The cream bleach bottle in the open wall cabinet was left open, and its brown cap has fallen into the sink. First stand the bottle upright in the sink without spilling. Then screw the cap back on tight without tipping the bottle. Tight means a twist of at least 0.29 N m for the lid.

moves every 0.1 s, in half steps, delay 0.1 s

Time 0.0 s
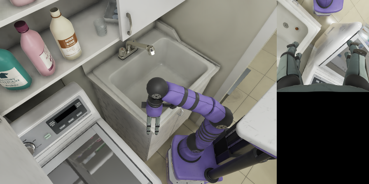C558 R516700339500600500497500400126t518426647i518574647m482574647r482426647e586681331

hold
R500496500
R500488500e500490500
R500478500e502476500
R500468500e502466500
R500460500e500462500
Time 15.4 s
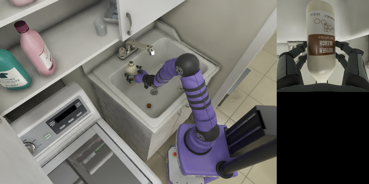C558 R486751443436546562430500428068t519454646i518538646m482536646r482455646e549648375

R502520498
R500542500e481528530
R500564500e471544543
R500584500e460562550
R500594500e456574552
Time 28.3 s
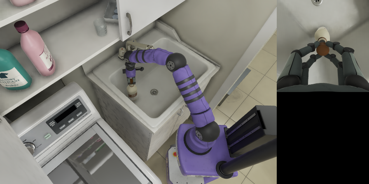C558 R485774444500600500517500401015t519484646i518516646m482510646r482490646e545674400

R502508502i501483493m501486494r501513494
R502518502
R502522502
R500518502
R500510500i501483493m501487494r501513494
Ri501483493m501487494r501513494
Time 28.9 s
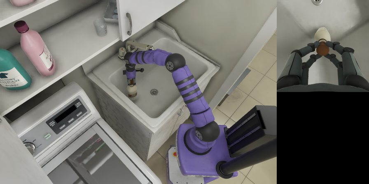C558 R486778444500600500517500401015t519484646i518516646m482510646r482490646e544676401

Ri501483493m501487494r501513494
Ri501483493m501487494r501513494
Ri501483493m501487494r501513494
Ri501483493m501487494r501513494
Ri501483493m501487494r501513494
R502502500i501483492m501487494r501513494
R502504500i501483492m501487494r501513494
R500508500i501483492m501487494r501513494
R500510500i501483493m502487494r502513494
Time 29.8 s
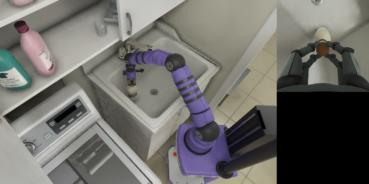C558 R486779444500600500517500401015t519484646i518515646m482510646r482490646e544676401

R500512500i502484493m502487494r502514494
R500512500t499512495i502482492m502486493r502515493
R500516500t499513494i502480491m502483492r502517492
R502520502t499514494i502477490m502481491r502519491
R502498500t499515494i502476489m502480490r502520490
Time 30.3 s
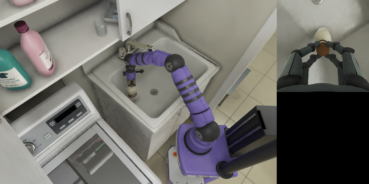C558 R485781444500600500517500401014t519485645i518515645m482510646r482490645e544677401

Rt499514494i502477490m502479490r502520490
R500502500i502477490m502480490r502520491
Ri502477489m502481490r502520490
Ri502477489m502481490r502520490
Ri502477489m502481490r502520490
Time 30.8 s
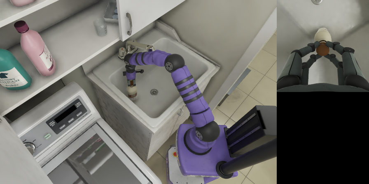C558 R485781444500600500517500401014t519485645i518515645m482509646r482490646e544677401

R502500500t498510496i502484494m502488495r502513495
R502504500i502484494m502488495r502513495
R500506502i502484494m502488495r502513494
R500508500t499511496i502484493m502487494r502514494
R502508500i502483494m502487494r502514494
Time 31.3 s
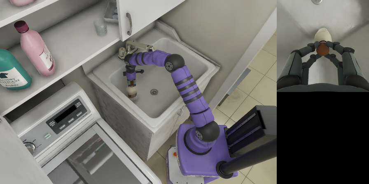C558 R486782444500600500517500401015t519484646i518515646m482510646r482490646e544678402

R502508500i502483494m502487494r502513494
R500506500i502484494m502487494r502513494
Ri502483493m502487494r502513494
Rt499513494i502481491m502485493r502515493
Rt499515494i502479490m502482492r502518492
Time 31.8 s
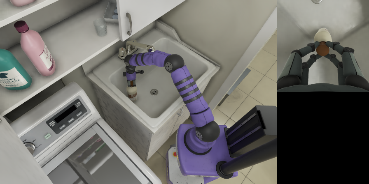C558 R485783444499600500517500401015t519484646i518515646m482510646r482490646e544678402

Rt499516493i502477489m502480491r502520490
R502506500500502498500i502477489m502481490r502520490
R502512500500506498500i502477489m502481491r502520490
R502516500500516500500i502477489m502481491r502519491
R502522500500530500500i502477489m502481491r502519490
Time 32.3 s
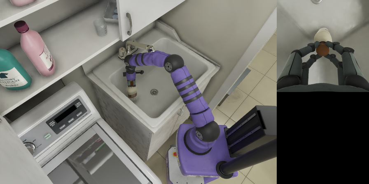C558 R485783444500600500516500401014t519485646i518515645m482509645r482490645e543678402

R502526500500550498500i502477490m502481491r502519491
R502532500498572498500i500478490m500479489r500520489
R502536500498588498500
R504538500498592498500
R504540498498592498500
